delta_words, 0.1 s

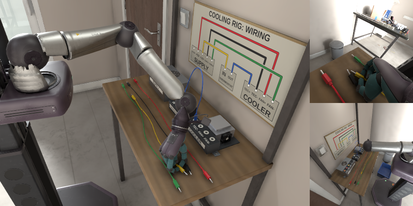R 87 665 528, 23 94 -23, -72 0 -70, 1, tips 17 34 106, 19 57 107, 7 43 67, -10 40 59, -21 39 53. Base. Camera 660, 0 58 81, 100 0 0

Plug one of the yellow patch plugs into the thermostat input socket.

R up 1 close 1t502514493i503486492m500500497r500500499l500500499 B500500500
